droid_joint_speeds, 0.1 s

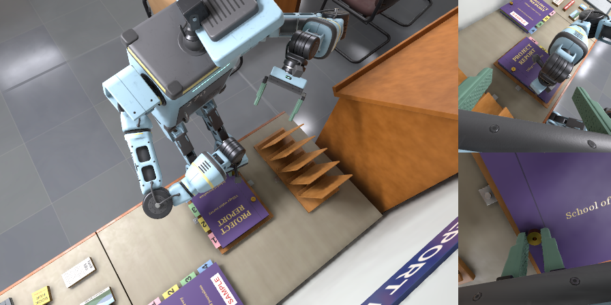R joints 78 31 -81 122 -118 97 104, 346 -93 51, 0 0 -100, -30 -95 0, 18. L joints 109 48 -59 129 -80 64 17, 383 56 400, 20 -74 -65, -94 -34 8, 110. Torso joints 457. Base. Camera 672 -401 1195, -32 28 -90, 69 72 -2

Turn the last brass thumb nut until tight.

[-0.06, -0.01, 0.06, 0.00, -0.04, 0.03, 0.30, 0.89, 0.00, 0.00, 0.00, 0.00, 0.00, 0.00, 0.00, 0.00, 0.000, 0.000, 0.000, 0.00]
